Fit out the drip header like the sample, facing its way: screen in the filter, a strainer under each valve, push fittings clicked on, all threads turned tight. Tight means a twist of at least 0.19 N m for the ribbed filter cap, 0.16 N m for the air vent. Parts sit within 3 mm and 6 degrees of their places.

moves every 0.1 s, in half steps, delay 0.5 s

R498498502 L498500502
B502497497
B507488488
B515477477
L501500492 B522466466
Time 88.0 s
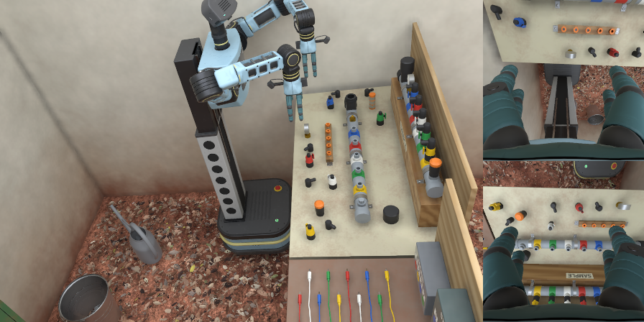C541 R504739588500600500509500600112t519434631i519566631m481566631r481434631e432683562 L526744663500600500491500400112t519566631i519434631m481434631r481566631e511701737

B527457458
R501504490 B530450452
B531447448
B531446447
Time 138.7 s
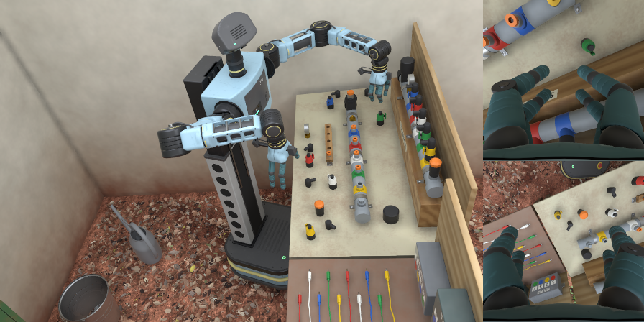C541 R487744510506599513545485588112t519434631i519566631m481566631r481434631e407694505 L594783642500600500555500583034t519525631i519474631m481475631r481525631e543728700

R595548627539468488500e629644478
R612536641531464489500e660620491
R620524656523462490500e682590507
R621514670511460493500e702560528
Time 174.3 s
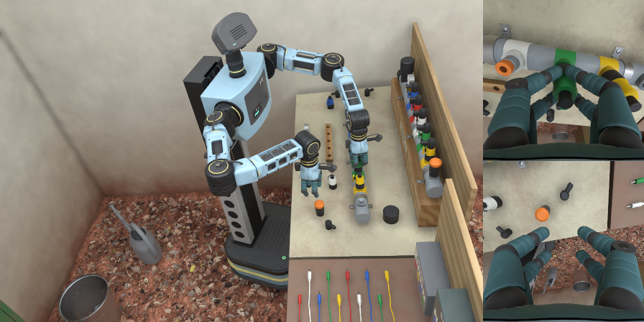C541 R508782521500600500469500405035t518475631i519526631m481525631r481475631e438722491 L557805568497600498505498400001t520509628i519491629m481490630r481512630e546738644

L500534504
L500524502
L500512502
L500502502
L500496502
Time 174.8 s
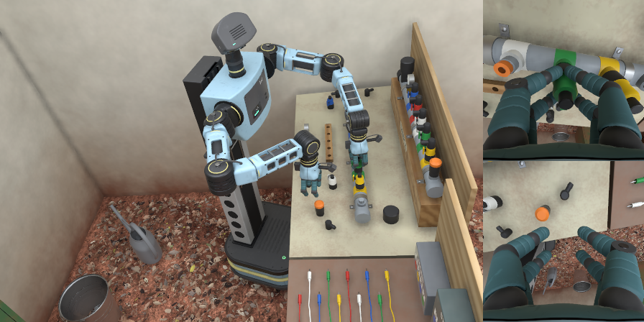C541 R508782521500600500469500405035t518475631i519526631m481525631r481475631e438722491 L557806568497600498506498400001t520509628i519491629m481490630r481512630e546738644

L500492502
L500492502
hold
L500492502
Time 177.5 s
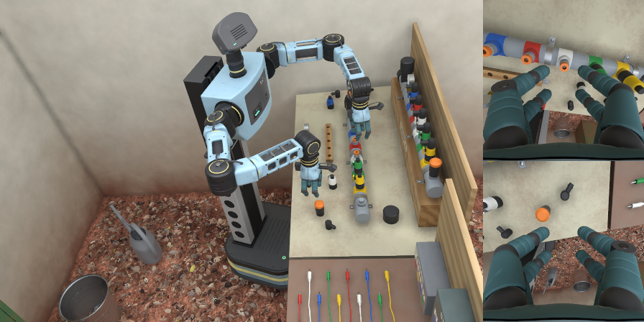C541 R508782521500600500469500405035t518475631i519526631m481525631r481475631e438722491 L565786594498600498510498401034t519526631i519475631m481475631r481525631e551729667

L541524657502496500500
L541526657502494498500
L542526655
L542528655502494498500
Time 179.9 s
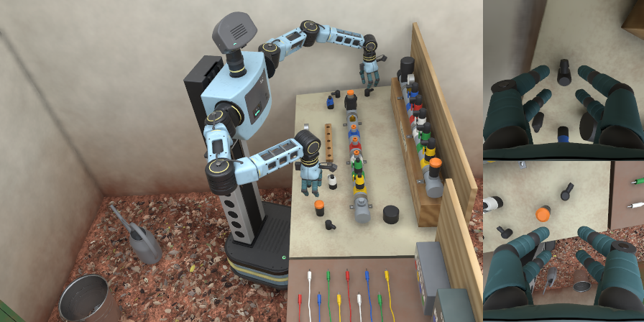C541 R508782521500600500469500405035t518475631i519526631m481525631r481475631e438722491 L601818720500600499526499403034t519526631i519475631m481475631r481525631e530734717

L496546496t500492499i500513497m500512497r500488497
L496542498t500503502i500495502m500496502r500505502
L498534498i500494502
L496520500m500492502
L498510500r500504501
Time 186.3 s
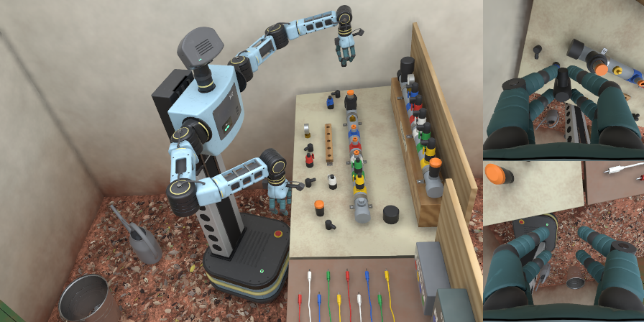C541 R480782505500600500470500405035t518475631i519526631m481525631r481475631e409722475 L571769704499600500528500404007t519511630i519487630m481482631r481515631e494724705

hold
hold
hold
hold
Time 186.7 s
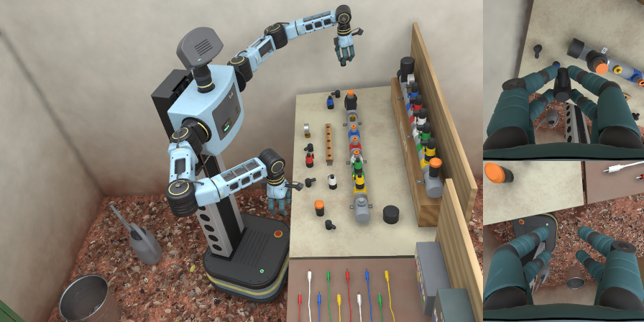C541 R478782505500600500470500405035t518475631i519526631m481525631r481475631e408722475 L570768704500600500528500404007t519511630i519487630m481482631r481515631e494724705

L495500475500476500500
L491504449500450500500
L486506408500426500500
L483510377500414500500
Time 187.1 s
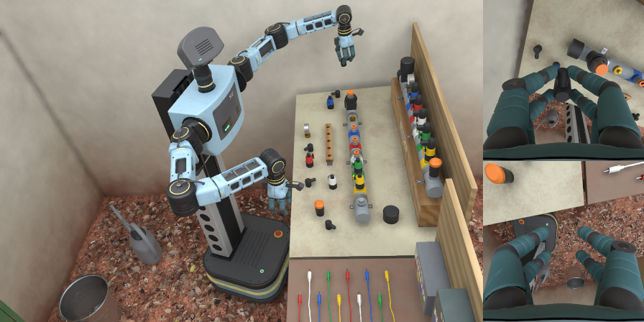C541 R479782505500600500470500405035t518475631i519526631m481525631r481475631e408722475 L570768704500600500528500404007t519511630i519487630m481482631r481515631e494724705

L479510355500410500500
L478514347500412500500
L478514345498414500500
L476516345498418500500
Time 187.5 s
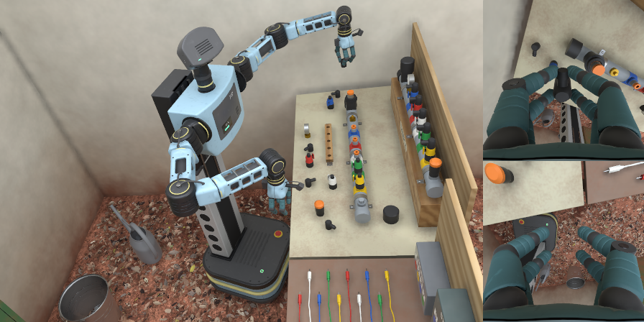C541 R479782505500600500470500405035t518475631i519526631m481525631r481475631e408722475 L570769701500600500537500407007t519511630i519487630m481482631r481515631e494725705

L476516345498420500500
L477516343498420500500e550502451
L477516343498422500500e555502441
L478516345498422500500e557500434
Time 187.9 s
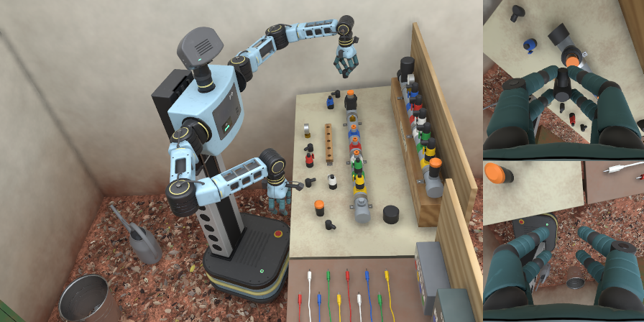C541 R479782505500600500470500405035t518475631i519526631m481525631r481475631e408722475 L567771680500600501576501435007t519511630i519487630m481482631r481515631e495725704

L478516345498422500500
L478516347500422500500
L478516345500422500500
L478518347498422500500
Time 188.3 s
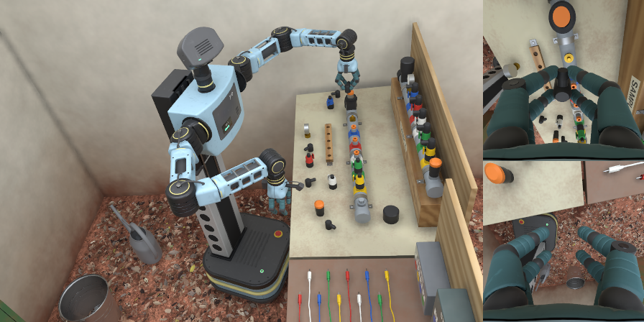C541 R479782505500600500470500405035t518475631i519526631m481525631r481475631e408722475 L564773656500600501597500474007t519511630i519487630m481482631r481515631e502726699

L478520347498422500500
L478520347498420498500
L476522347498420498500
L478524347498416498500
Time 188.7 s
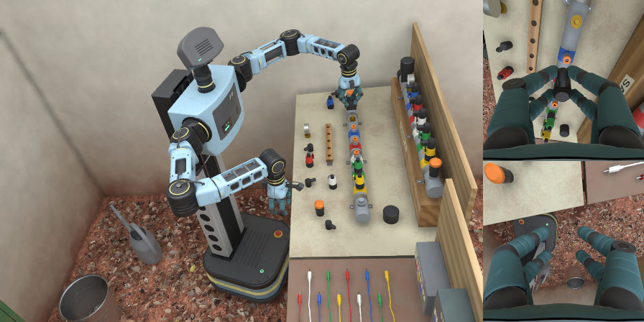C541 R479782505500600500470500405035t518475631i519526631m481525631r481475631e408722475 L561776631500600501599500517007t519511630i519487630m481482631r481515631e510726687

L478526349498414500500
L480530353498410500500
L481532373498412498500
L484532402500418498500
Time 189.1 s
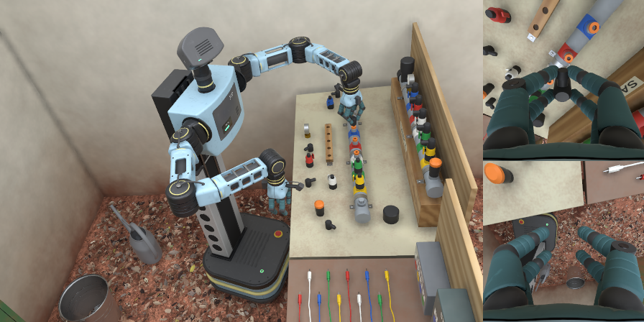C541 R479782505500600500470500405035t518475631i519526631m481525631r481475631e408722475 L558779606499600501583500556007t519511630i519487630m481482631r481515631e518728670

L488524440498442498500
L495514471498466498500
hold
hold
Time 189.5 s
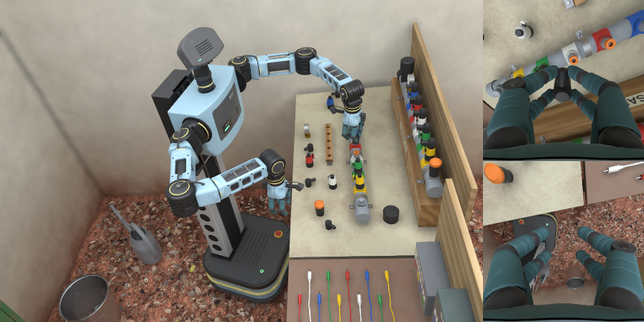C541 R479782505500600500470500405035t518475631i519526631m481525631r481475631e408722475 L555784581499600501548500588007t519511630i519487630m481482631r481515631e521730649

hold
hold
L497506506498498498500
L497514508497494494500
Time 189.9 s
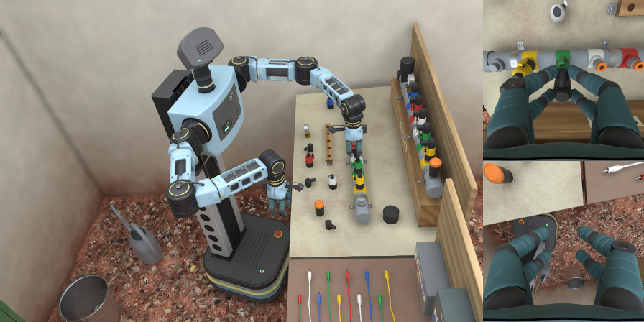C541 R479782505500600500470500405035t518475631i519526631m481525631r481475631e408722475 L553788568500600501514499599007t519511630i519487630m481482631r481515631e519732637

L497522510
L499526508496496496500
L499528506
L498528502
L498520502
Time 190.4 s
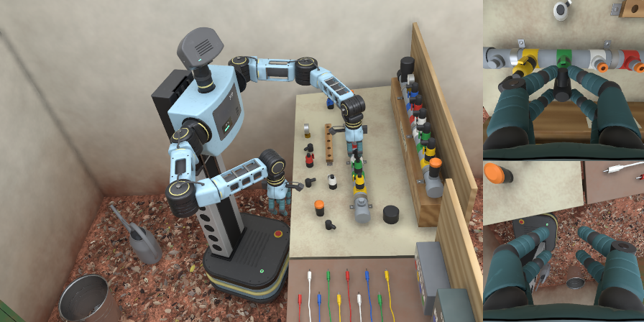C541 R479782505500600500470500405035t518475631i519526631m481525631r481475631e408722475 L554789568500600500511500599007t519511630i519487630m481482631r481515631e519732637

hold
hold
hold
hold
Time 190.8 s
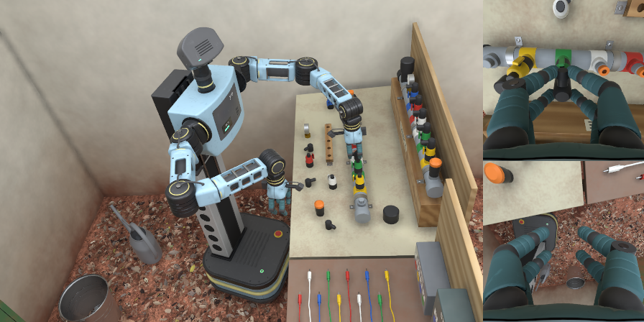C541 R479782505500600500470500405035t518475631i519526631m481525631r481475631e408722475 L554792569503600499509501600007t519511630i519487630m481482631r481515631e519734639

Lt500487495
Lt500483492i500529483m500532482r500468481
L498502502t500473484i500540469m500544468r500456467
L498504502t500470481i500543464m500547463r500453461
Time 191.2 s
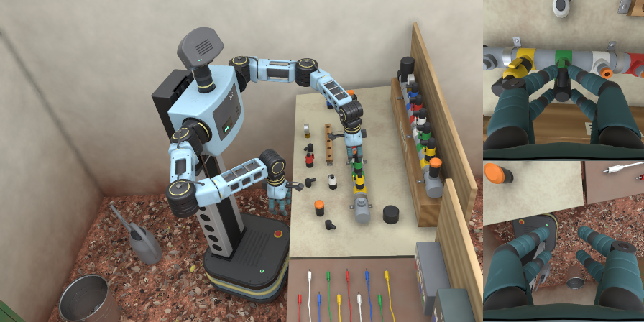C541 R479782505500600500470500405035t518475631i519526631m481525631r481475631e408722475 L554795569503600498509501600007t519511630i519487630m481482631r481515631e519735639

L498510502i500543463m500547462r500453460
L498516502
L498522502
L498526502r500454461
L498526502
Lt499470479i500543464m500546464r500454462
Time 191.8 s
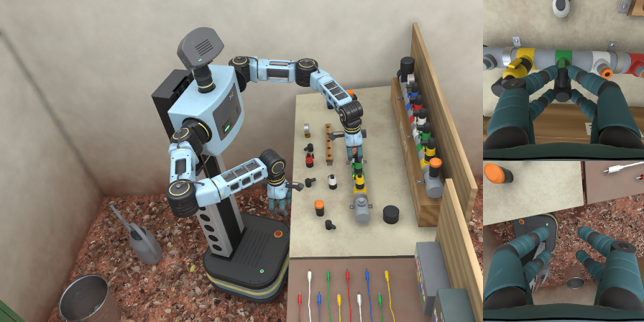C541 R479782505500600500470500405035t518475631i519526631m481525631r481475631e408722475 L554795568503600498509501600005t519510630i519488630m481483630r481514631e519735639

hold
hold
L498514502
L498504504e500496500
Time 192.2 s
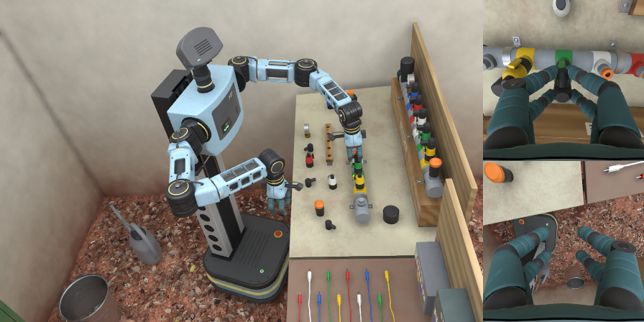C541 R478782505500600500470500405035t518475631i519526631m481525631r481475631e408722475 L554796568504600498509502600005t519510630i519488630m481483630r481514631e519736639

L498498504e502492496
L498494502
hold
L496494504
hold
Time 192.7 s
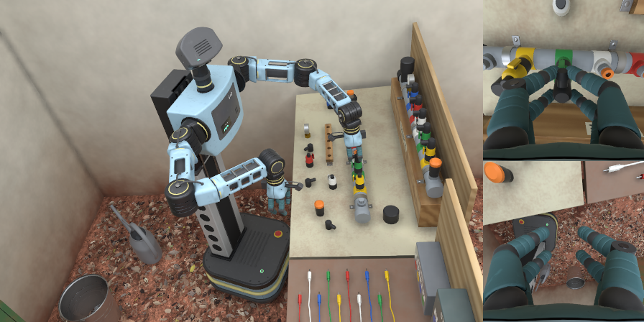C541 R478782505500600500470500405035t518475631i519526631m481525631r481475631e409722475 L554796568505600498509502600005t519509629i519488630m481483630r481514631e519736639

hold
hold
L496496502t500477486i500536475m500538476r500462475
L496498502t500491496i500514494m500515494r500485494
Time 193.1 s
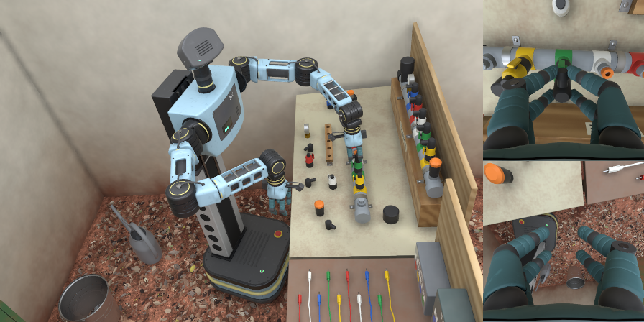C541 R479782505500600500470500405035t518475631i519526631m481525631r481475631e408722475 L554796568504600498509501600005t519509629i519488630m481483630r481514631e519735639

Lt500501500i500499500m500499500r500501500
Lt500503500i500497500m500497500r500503500
Lt500504500i500496500m500496500r500505500
L498496502t500513500i500490500m500490500r500510500
L498478504t499513501i500490500r500510500
L497454506500502500500t500509501i500493500m500497500r500505500
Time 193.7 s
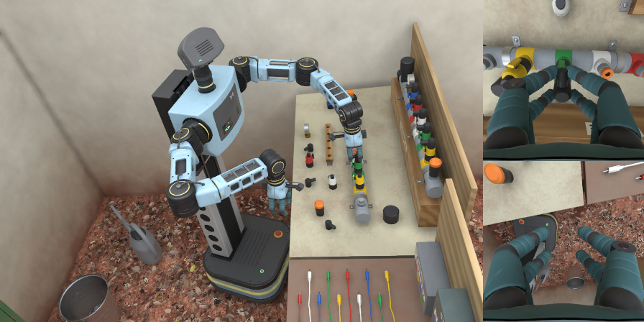C541 R479782505500600500470500405035t518475631i519526631m481525631r481475631e408722475 L554796568504600498509501600006t519510630i519487630m481482631r481515631e519734639

L495422513500510500500m500502500
L485410527502522502500
L464446550502544502500
L440506568504564502500
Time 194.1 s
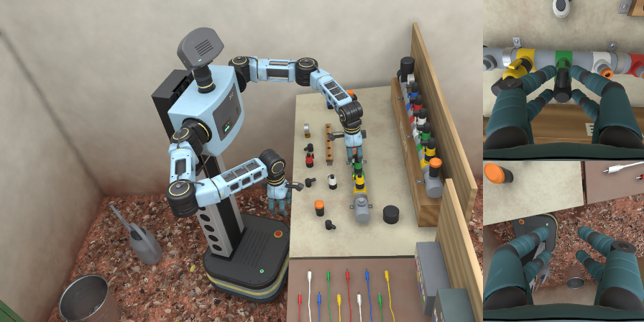C541 R479782505500600500470500405035t518475631i519526631m481525631r481475631e408722475 L554796568503600498509501600018t519516630i519482631m481477631r481520631e519735639

L425564562504576502500
L418600537504580502500
L418616499502578504500
L421616465502574504500
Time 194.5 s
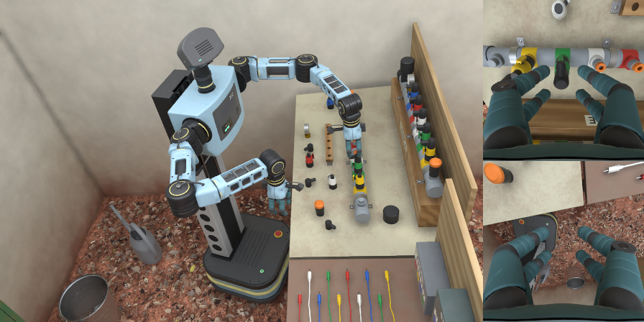C541 R479782505500600500470500405035t518475631i519526631m481525631r481475631e408722475 L553786570503600498513501599034t519525631i519475631m481474631r481526631e520730641

L433602447502568504500
L446582444502558502500
L466552460500540502500
L480528480
